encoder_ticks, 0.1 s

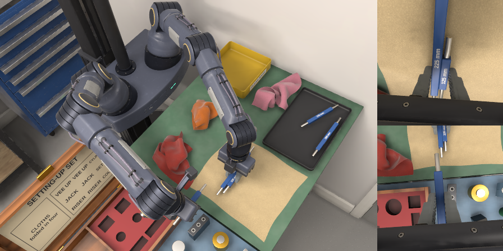R joints 22 47 17 46 -10 89 -100, 599 -336 171, 0 38 -93, 100 0 0, 13. L joints -30 83 -11 30 2 72 118, 614 -139 30, 0 -17 -99, 100 0 -1, 27. Torso joints 525. Camera 889 -548 1091, -41 38 -83, 78 62 -10
2302,2584,2239,2572,1930,3055,906,13,1702,2995,1927,2384,2069,2871,3392,27,525

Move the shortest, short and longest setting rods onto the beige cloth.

2303,2584,2240,2572,1931,3056,906,0,1704,3003,1927,2384,2069,2862,3391,18,525
